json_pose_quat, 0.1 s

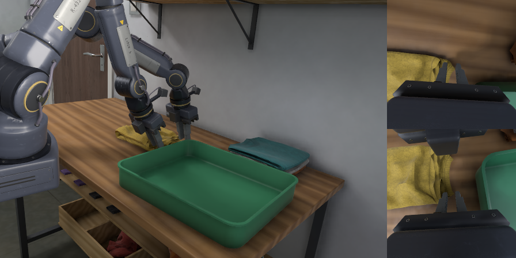R 468 -155 41, 48 5 -87, 9 -100 0, 19. L 593 -144 38, 24 3 -97, 9 -100 0, 20. Base. Camera -84 -913 392, 65 70 -30, 75 -66 8
{"right": {"position": [0.468, -0.155, 0.041], "rotation": [0.013, -0.967, -0.042, -0.250], "gripper": 0.019}, "left": {"position": [0.593, -0.144, 0.038], "rotation": [0.007, -0.991, -0.046, -0.122], "gripper": 0.020}, "base": [0.000, 0.000, 0.000]}

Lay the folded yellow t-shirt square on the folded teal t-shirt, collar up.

{"right": {"position": [0.469, -0.158, 0.047], "rotation": [0.010, -0.967, -0.040, -0.250], "gripper": 0.022}, "left": {"position": [0.593, -0.148, 0.043], "rotation": [0.005, -0.992, -0.043, -0.122]}}
